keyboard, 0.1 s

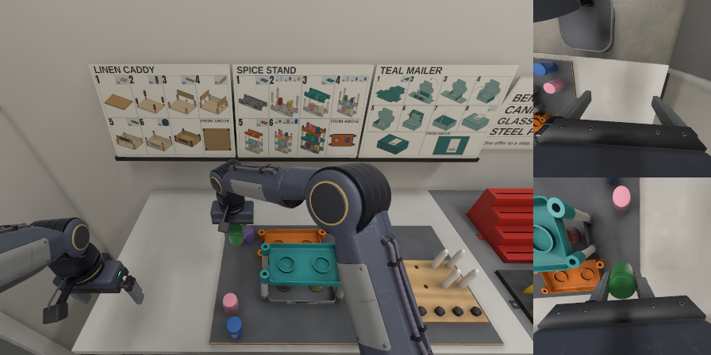R -91 609 443, 0 100 1, -100 0 0, 41. L -346 571 242, 0 100 0, -100 0 0, 110. Base. Head 0 41. Camera 788, 0 66 75, 100 0 0

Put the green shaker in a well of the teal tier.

R> d15 r16 s8 x40
